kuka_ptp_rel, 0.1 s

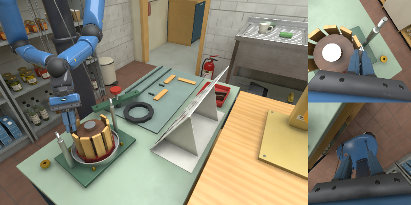R joints -20 -22 116 0 -94 -146, 283 -142 855, 0 0 -100, -24 -97 0, 42. L joints -42 34 58 -16 -61 -151, 612 -187 953, 54 -17 -82, -29 -96 0, 9. Torso joints 781. Base. Camera 1174 -204 1420, -66 45 -60, 57 82 -1

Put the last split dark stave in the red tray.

L: PTP_REL {A1 -0.03, A2 -0.19, A3 2.41, A4 0.29, A5 -2.14, A6 -0.64}
L: GRIP(8.3)
